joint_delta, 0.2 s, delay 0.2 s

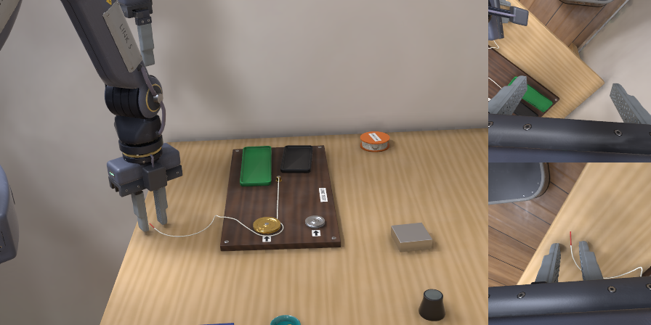R joints 5 34 -8 126 -43 22 119, 352 -256 20, 0 0 -100, 100 -1 0, 24. L joints -49 44 -12 75 -8 75 42, 438 -82 258, 0 0 -100, 0 100 0, 110. Torso joints 523. Camera -21 -1119 568, 49 75 -44, 82 -57 -7

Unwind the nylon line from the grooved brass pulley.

R499513494497496489504494
